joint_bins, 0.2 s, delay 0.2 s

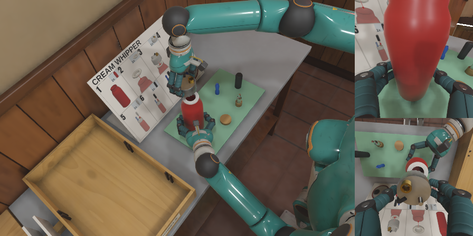R joints 106 17 -64 44 86 -98 -48, 579 27 233, 1 1 -100, -11 99 1, 61, tips 0 -40 145, 12 38 146, -12 38 146. L joints 21 -3 -1 103 -141 52 -132, 551 38 66, 72 -61 -33, -65 -76 0, 69, tips 0 43 145, 12 -43 147, -12 -44 147. Torso joints 467. Base. Camera 187 417 892, 42 -35 -84, -77 -63 -12

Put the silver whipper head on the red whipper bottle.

123 131 129 142 128 129 97 93 128 128 128 128 128 128 128 128 128 128 128 128 128 128 128 128 109 128 128 128 128 128 128 128 128 128 128 128 128 128
